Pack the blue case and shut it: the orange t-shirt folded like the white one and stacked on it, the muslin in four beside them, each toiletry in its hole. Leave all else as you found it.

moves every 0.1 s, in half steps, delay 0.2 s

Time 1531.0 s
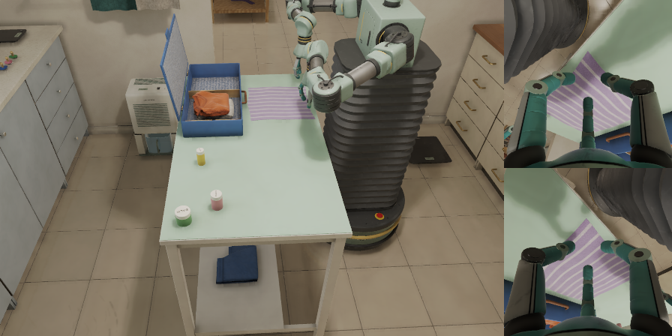C542 R556735681500600492531492405045t500469646i526515646m474515646e551680755 L559735621499600509479508403045t500531647i526485647m473485647e562682547

R508546503509500501500 L507546504490500501500
R506544501511500502500 L507544504490500501500e496534521
R503538502509500501500 L505538503e500534519
R503532502 L505532503494500499500
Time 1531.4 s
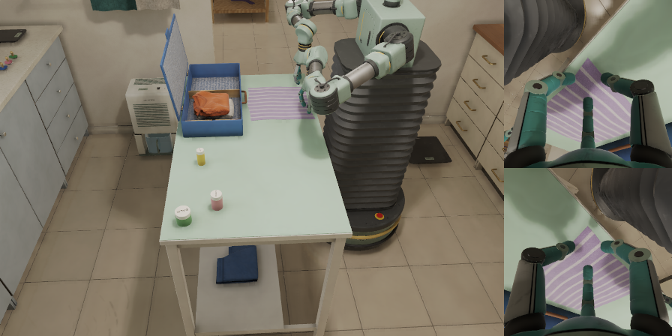C542 R557743681500600496531496405045t500469646i526515646m474515646e551685753 L560743622500600503479503402045t500531647i526485647m473485647e561687550

R504526500 L504526500
R503522499502500501500 L504522500
R503518499 L504516500
R503512499 L503512499
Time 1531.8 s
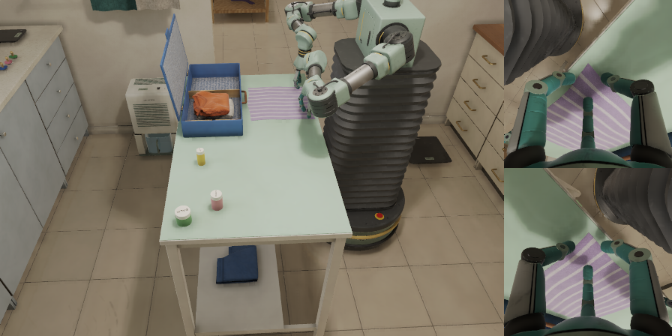C542 R557748682500600500531500405045t500469646i526515646m474515646e551688751 L560748622500600500479500402045t500531647i526485647m473485647e561691552

R503508499 L502508501
hold
L502502501
hold
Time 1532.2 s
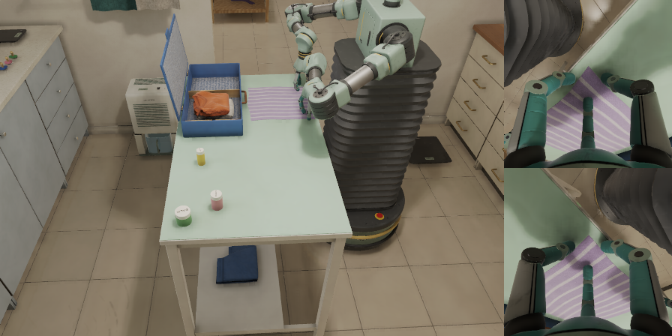C542 R557751682500600500531500405045t500469646i526515646m474515646e551690751 L561751622500600500479500402045t500531647i526485647m473485647e562693552

hold
R502500501t500504500i497498500m503498500 L503500499t500495500i496502500m504502500
Rt500505500i496498500m504498500 Li495503500
Rt500505500i496498500 Lt500494500m505502500
R503500499t500505500i496498500m504498500 Lt500495500i495503500m505503500
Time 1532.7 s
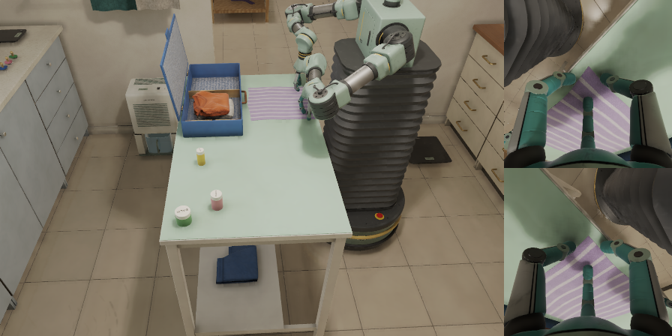C542 R557751682500600500531500405042t500472646i525514646m475514646e551691751 L560751622500600500479500402042t500528647i525486647m474485647e562694552

R503500499t500505500i496498500 L503502499t500495500i495503500m505503500
Rt500505500i496498500m504497500 Lt500495500i495503500m501501499
R503500499t500505500i496498500m504497500 Lt500495500i495503500
Rt500505500i496497500m505497500 Lt500495500i495503500
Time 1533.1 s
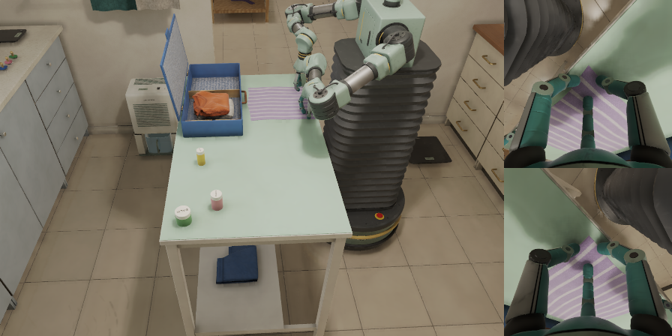C542 R557751682499600500531500405032t500478646i520512646m477514647e551691751 L560751622500600500479500402032t500521647i519489647m475486648e562694552

Rt500505500i496497500m501500500 Lt500494500i495503500
Rt500505500i496497500 Lt500494500i495504500
R502502501t500505500i496498500 Lt500494499i499502499
Rt500505500i496498500 L497502501499500502500t500494499
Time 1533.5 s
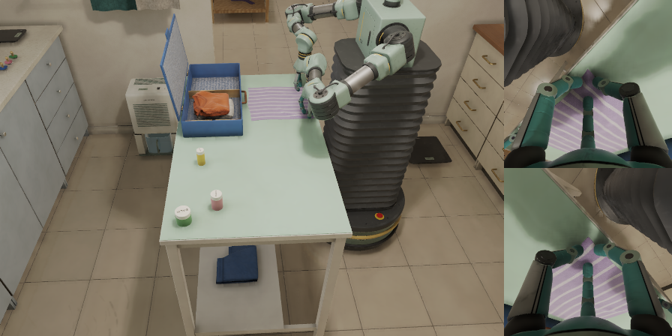C542 R557751681499600500531500405024t500484647i516509647m478513647e551691751 L561751622500600500479500402025t500516647i515490648m476486646e562694552

R501500498t500505500i495497500 Lt500494500i500501499
Rt500501500i495497500
Ri495497499 Lt500495500
Ri495497499 Lt500498499i498502499m501501500
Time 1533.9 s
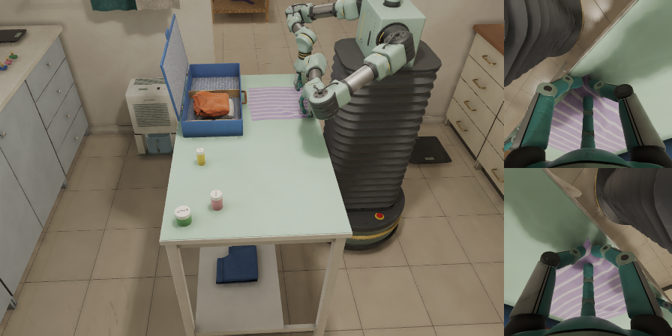C542 R557751682499600500531500405018t500488647i511507647m478513647e551691751 L561751622500600500479500402021t500509647i515491647m476486646e562694553

Ri495497499 Lt500495497i493504497m506503498
Ri496497500 Lt500492496i489506495m511506497
Ri496497500
Ri496497500 Lt500494497
